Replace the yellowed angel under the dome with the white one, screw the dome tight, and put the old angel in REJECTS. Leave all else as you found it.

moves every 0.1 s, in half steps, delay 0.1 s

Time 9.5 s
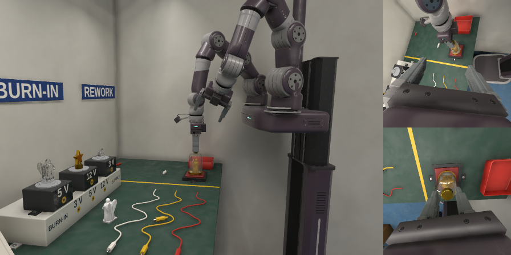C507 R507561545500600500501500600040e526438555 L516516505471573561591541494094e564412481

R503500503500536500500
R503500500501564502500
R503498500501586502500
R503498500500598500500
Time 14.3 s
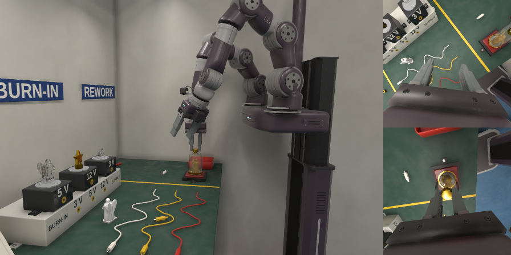C507 R507561545500600500598500517026e527438555 L488536484455587518571523566061e545424480

R503500503499394498500 L472518476497462500500
R503500503499394498500 L471518475498462501500
R504500502500394500500 L469516476498462501500
R503500500500392500500 L469516476497462503500
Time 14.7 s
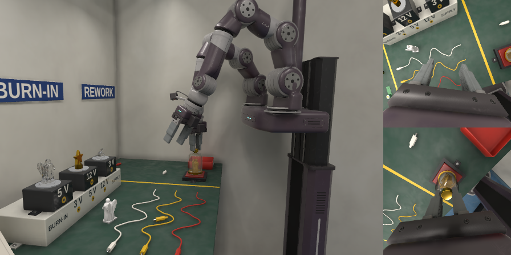C507 R507561545500600500565500576026e527438555 L482541479453588506553523582061e543430482

R501500502502392499500 L469516476498462504500
R501500502502398499500 L471518478500462506500
R501498502500422500500 L474518478501462504500
R501492502500448500500e499500498 L474516478500462506500e522562510
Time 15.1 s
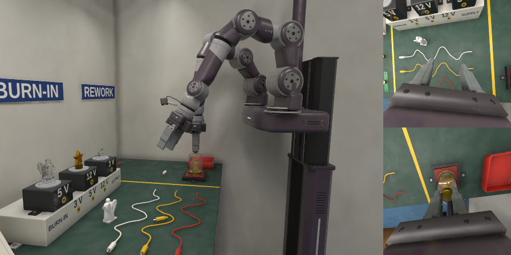C507 R507561545500600500489500599026e527438555 L475546473451587491524524594061e547442484

R501474502500474500500e505478503 L472514479501462507500e511558509
R501454502e507482505 L471516478499462508500e501554507
R501436502e531450515 L474516478501462510500e494548505
R501422502e542446522 L474516478501464510500e487544506
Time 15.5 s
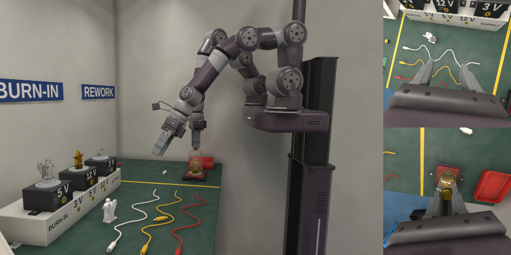C507 R507552545500600501477500597026e531430557 L469550468451584478496523597061e547453486

R494416500e545448522 L475514479501464510500e481540505
R482420497e536458522 L475514479501464510500e475534505
R448442491500504500500e507486512 L474516478500464513500e471532503
R415466483e474514503 L474516478500464513500e470530505
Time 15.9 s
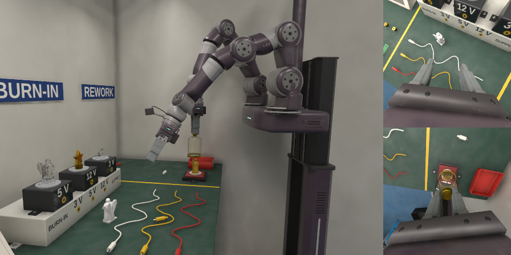C507 R504537544500600500478500597026e537422561 L464553464453582467472521594061e542460486

R400492480500504500500e452538493 L472516479500464513500e467530504
R401514482500506500500e444552490 L475516479500464513500e465528506
R420546486498506501500e442564486 L478514480502464514500
R444574490500506503500e443572485 L476514481502464514500
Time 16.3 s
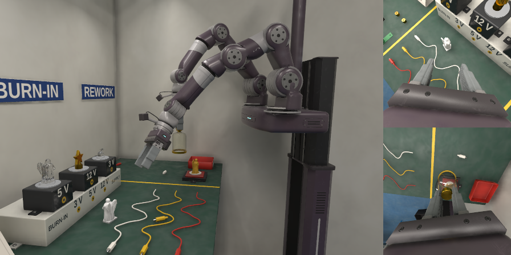C507 R481539540502600501482500598026e526433559 L457558459457577454443516581061e535467487

R472592495e452572483 L476514481500466516500
R493598498500504503500e460570484 L478514480500466516500
R503590500e470562489 L478516480500466516500
R504572502 L475516479499466514500
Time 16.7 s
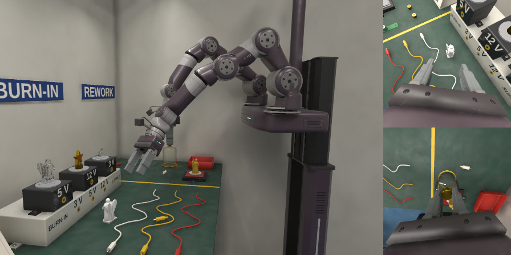C507 R477557539501600501484499599026e517448556 L453561455461574445425509565061e529476488

R504550502 L469520476499468514500
R503532500e492518499 L468522475499470514500e456552498
R503516500e493512498 L469522476499480508500e456542495
Re497506497 L473518481500490506500e465532493
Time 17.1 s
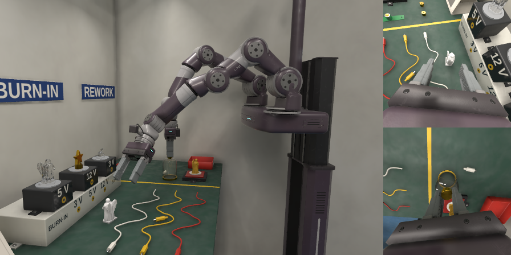C507 R477567539500600501485499599026e515453555 L445566449469570436411501545061e521486487

L485512489e478518495
L495502497e492506499
Le497502500
L501498502500500500500
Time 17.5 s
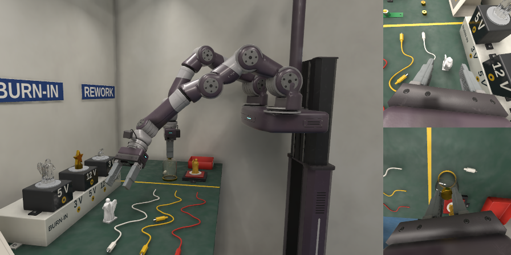C507 R477567539500600501485499599026e515453555 L443568447469570435410500544061e518489487

hold
hold
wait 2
L503496500
L504494502
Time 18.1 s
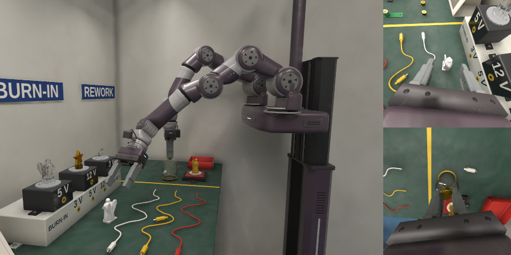C507 R477567539500600501485499599026e515453555 L443568447469570435410500543061e518489487

hold
hold
hold
R503502500500500500535
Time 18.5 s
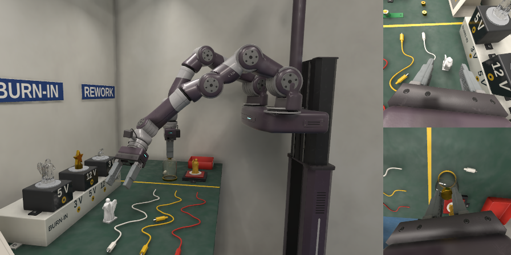C507 R477567539500600501485499599026e515453555 L443568447469570435410500543061e518488487

hold
hold
hold
R504486502
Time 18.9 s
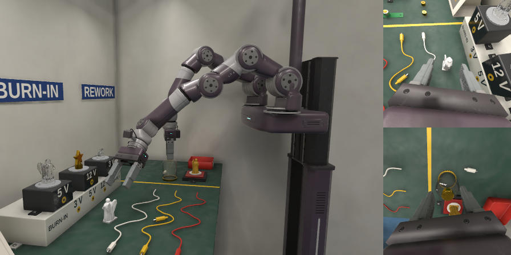C507 R478567539501600501485499599061e515454554 L443568447469570435410500543061e518488487

R504466502
R515454503497506503500
R535456504491514505500
R548472504488522510500
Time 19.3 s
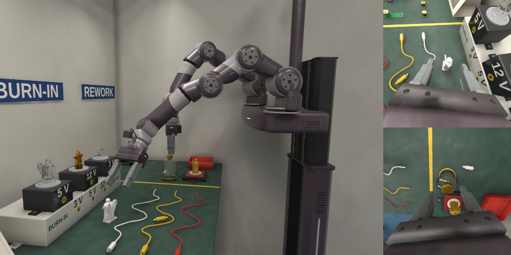C507 R482559539497600496491503600061e519445556 L443568447469570435410500543061e518488487

R551488504488528513500
R544498505490526513500
R534502506495520512500
R526502507498516510500
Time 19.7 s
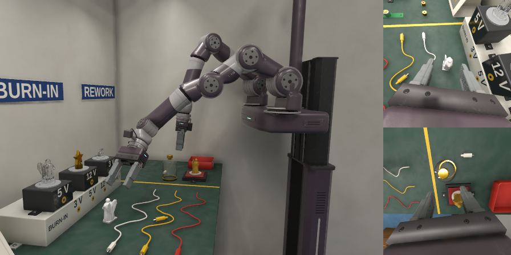C507 R490559540487599492507509599061e523439557 L443568447469570435410500543061e518488487

R524500503499514508500
R525500502499512508500
R525500502501510510500
R527500504505508512500
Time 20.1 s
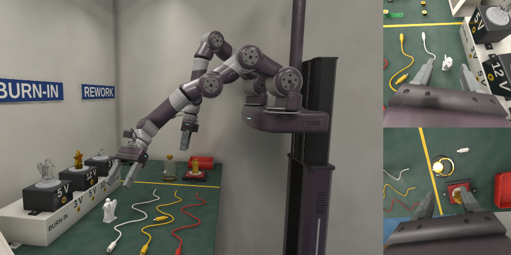C507 R495559540480598491515512598061e525437555 L443568447469570435410500543061e518488487

R525502505507508512500e611540529
R525504508506508510500e646560555
R531504508504510515500
R551506514511512525500e554512471
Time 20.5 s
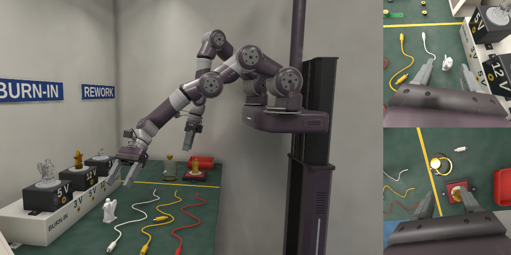C507 R500560542470595497520509598061e528436551 L443568447469570435410500543061e518488487

R557502512516506528500e567518465
R554502515519500529500e558522464
R542500512518494527500
R535502507511492519500
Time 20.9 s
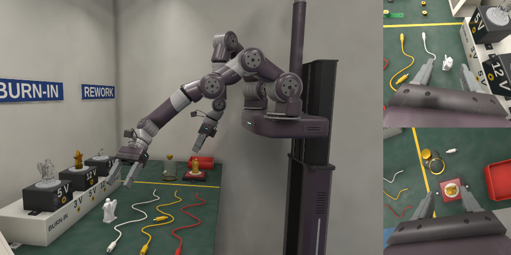C507 R510560544451587507517501598061e540441543 L443568447469570436410500543061e519489487

R532500504507492512500 L498498501e493494501
R522502505504494507500e542510512
R510500502
hold
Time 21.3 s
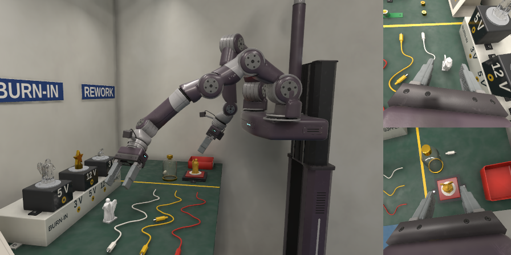C507 R514561544447585507514500599061e547443543 L443568447469570436410500543061e518489487

hold
hold
hold
hold
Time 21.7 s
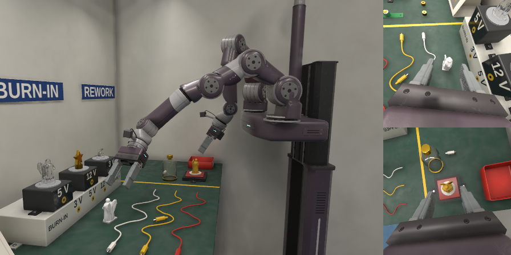C507 R513561544447585507514500599061e547443543 L443568447469570436410500543061e518489487

R500520503500500497500e481518487 L495514494
R494540502 L488532486
R487554500502498499500 L480546480501498502500
R484558500500496500500 L481550477
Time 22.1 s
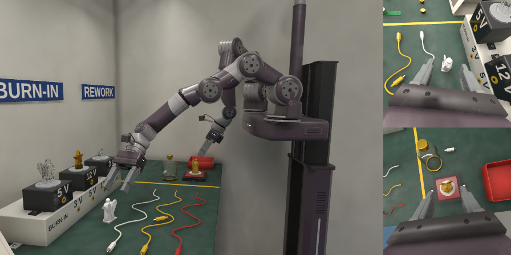C507 R512568544449585508514499599061e542450540 L440574445469570436410500543061e516496485

R488552502499498498500 L486544480
R493538504 L491534486
R495528504 L496524493
R497518503 L500516494
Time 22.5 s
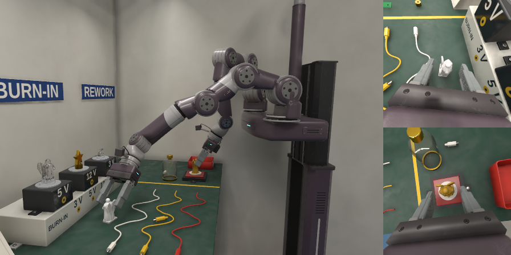C507 R509578544449586507513499599061e537459538 L438583441469570436409499542061e514505483

R500508500 L500506497
R501502502
hold
hold
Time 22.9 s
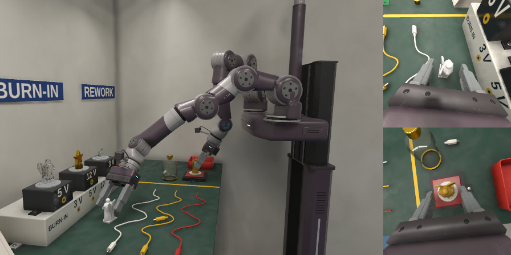C507 R509579544449586507513500599061e536461538 L437584440469570436410499543061e514507483

R501498502500500500470 L501498502500500500462
hold
hold
hold
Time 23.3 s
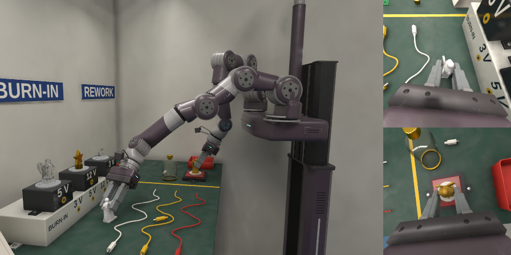C507 R509579544449586507513499599034e536460538 L437584440469570436410499543027e514507483

hold
R503498500500500500495 L504496502500500500495
hold
hold
L501498502
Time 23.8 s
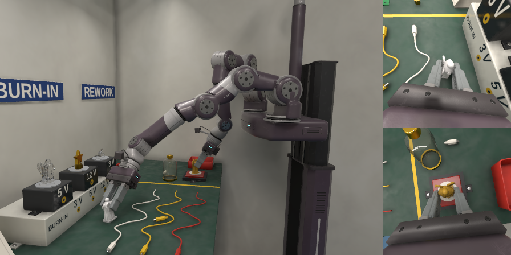C507 R509579544449586507513499599034e536460538 L437584440469570436410499543027e514506483

hold
hold
R501476502 L501474502
R501454507 L504450505
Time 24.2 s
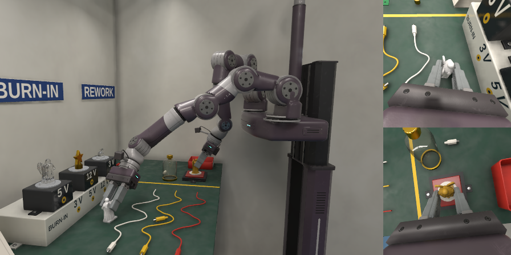C507 R509577544449586507513499599034e537459538 L437582440469570436410499543027e514505483

R501442533498506501500 L515434518499508498500
R502444564500516503500 L525432536498518494500
R501462591501524502500 L532450547499526490500
R501486607503532500500 L531474550500532487500
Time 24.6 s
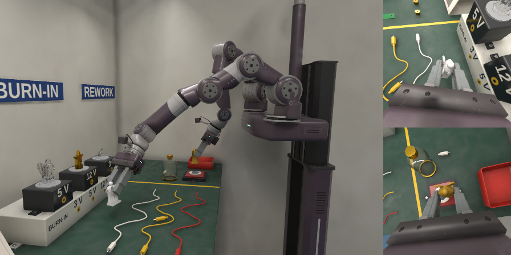C507 R509567556450586511522500597034e536448548 L441570447464571439415502553027e518489485

R500500615501534502500 L527492545498536486500
R500500615501534502500 L525500542497536487500
R503500615501536502500 L525500542498536488500
R504500614503536500500 L526498541500536487500
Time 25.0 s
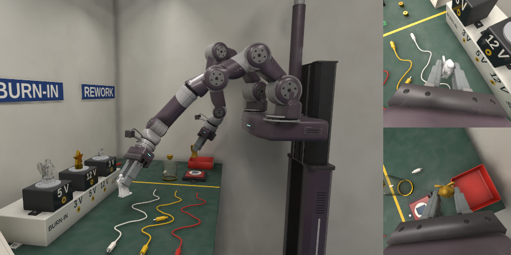C507 R508567583455586525549500587034e529448564 L447569457455574450436512576027e524481487

R503500610503532500500 L526498541500536487500
R503500600501528502500 L526500541500536487500
R503500578501520502500 L526500541498536488500
R502498556 L526500541498536488500
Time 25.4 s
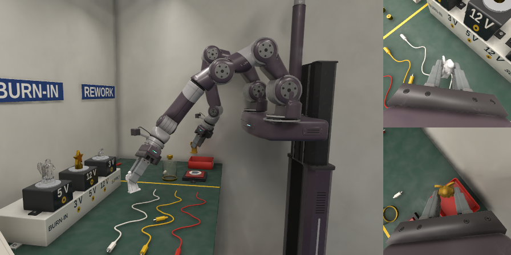C507 R508567602460585533563500578034e525449582 L452569466450578462459518590027e529475488

R503498529 L526498541501536489500
R502498509500502500500 L526498541501536489500
L528500539499536490500
L528500539499536490500
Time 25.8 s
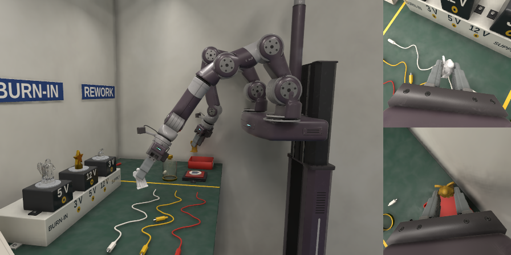C507 R508567604460585533563500577034e525449585 L457569474448581474483520596027e533470489

L528498542502536490500
L528500542502536490500
L528500542502538490500
L529498544504538492500
